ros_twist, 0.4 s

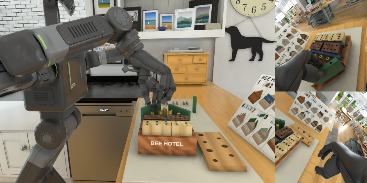R 417 -295 264, 0 0 -100, 100 2 0, 28, tips 15 25 125, 23 68 125, 6 68 126, -10 40 66, -21 39 60. L 404 21 139, -3 -4 -100, -73 68 -1, 8, tips 16 -35 126, 21 -59 127, 5 -58 126, -10 -40 66, -21 -39 60. Base. Camera 408 -805 404, -8 97 -23, 100 7 -2

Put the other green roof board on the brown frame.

right_twist: {linear: {x: 0.000, y: 0.000, z: 0.000}, angular: {x: 0.00, y: 0.00, z: 0.00}}
right_gripper: {position: 0.029}
right_thumb: {thumb_x: 0.000, thumb_y: 0.000, thumb_z: 0.000}
right_index: {index_x: 0.000, index_y: 0.000, index_z: 0.000}
right_middle: {middle_x: 0.000, middle_y: 0.000, middle_z: 0.000}
right_ring: {ring_x: 0.000, ring_y: 0.000, ring_z: 0.000}
right_little: {little_x: 0.000, little_y: 0.000, little_z: 0.000}
left_twist: {linear: {x: 0.000, y: -0.002, z: -0.024}, angular: {x: 0.00, y: 0.00, z: 0.00}}
left_gripper: {position: 0.000}
left_thumb: {thumb_x: 0.000, thumb_y: 0.000, thumb_z: 0.000}
left_index: {index_x: 0.000, index_y: 0.000, index_z: 0.000}
left_middle: {middle_x: 0.000, middle_y: 0.000, middle_z: 0.000}
left_ring: {ring_x: 0.000, ring_y: 0.000, ring_z: 0.000}
left_little: {little_x: 0.000, little_y: 0.000, little_z: 0.000}
cmd_vel: {linear: {x: 0.000, y: 0.000}, angular: {z: 0.000}}
